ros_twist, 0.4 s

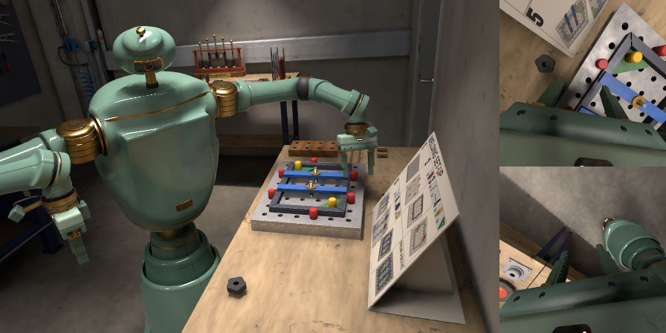R 365 -359 172, 1 0 -100, -100 1 -1, 50. L 501 444 115, 19 -14 -97, -55 -83 2, 68. Base. Camera 1194 -438 674, -75 51 -42, 60 79 -10

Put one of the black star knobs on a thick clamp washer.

right_twist: {linear: {x: 0.000, y: 0.000, z: 0.000}, angular: {x: 0.00, y: 0.00, z: 0.00}}
right_gripper: {position: 0.050}
left_twist: {linear: {x: 0.133, y: 0.160, z: -0.085}, angular: {x: -0.21, y: -0.28, z: -0.26}}
left_gripper: {position: 0.068}
cmd_vel: {linear: {x: 0.000, y: 0.000}, angular: {z: 0.000}}
